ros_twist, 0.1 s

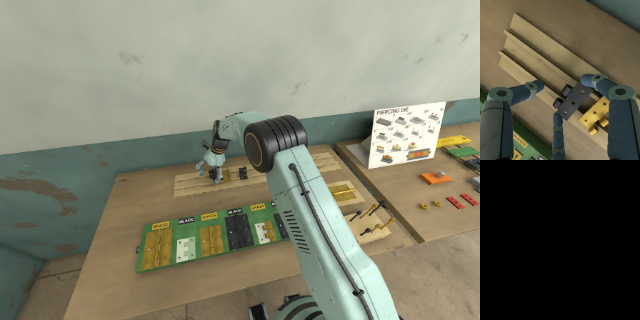R 594 231 903, -1 33 -94, 3 -94 -33, 72, tips 0 -37 145, 43 20 146, -43 20 146. Base. Head -12 46. Camera 51 194 1538, 68 -14 -72, -20 -98 0

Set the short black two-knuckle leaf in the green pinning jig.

twist: {linear: {x: -0.003, y: 0.001, z: 0.097}, angular: {x: 0.00, y: 0.00, z: 0.00}}
gripper: {position: 0.057}
thumb: {thumb_x: 0.000, thumb_y: 0.000, thumb_z: 0.000}
index: {index_x: 0.000, index_y: 0.000, index_z: 0.000}
middle: {middle_x: 0.000, middle_y: 0.000, middle_z: 0.000}
cmd_vel: {linear: {x: 0.000, y: 0.000}, angular: {z: 0.00}}
head: {pan: 0.00, tilt: 0.00}
